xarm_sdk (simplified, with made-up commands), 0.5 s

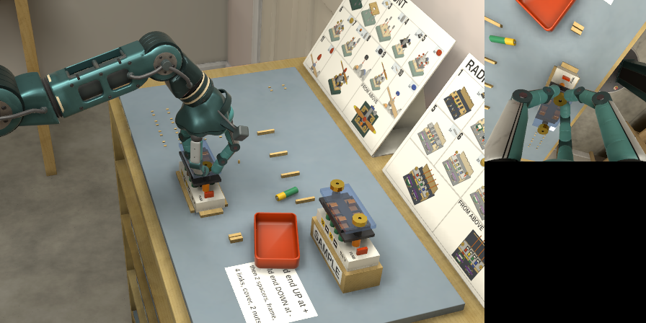R 499 -178 941, -1 -1 -100, -86 51 0, 16, tips 0 -19 152, 6 3 147, -20 11 152. Base. Camera -174 -954 1737, 56 57 -61, 72 -69 2
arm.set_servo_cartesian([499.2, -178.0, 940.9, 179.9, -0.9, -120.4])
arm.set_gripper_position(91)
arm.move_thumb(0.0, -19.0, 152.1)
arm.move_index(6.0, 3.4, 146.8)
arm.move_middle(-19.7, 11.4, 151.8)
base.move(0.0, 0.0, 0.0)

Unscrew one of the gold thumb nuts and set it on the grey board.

arm.set_servo_cartesian([501.7, -176.1, 939.8, 179.9, -0.9, -120.3])
arm.set_gripper_position(0)
arm.move_thumb(0.0, -9.3, 147.8)
arm.move_index(4.9, 3.5, 146.4)
arm.move_middle(-4.7, 2.2, 145.3)
base.move(0.1, 0.0, 0.1)
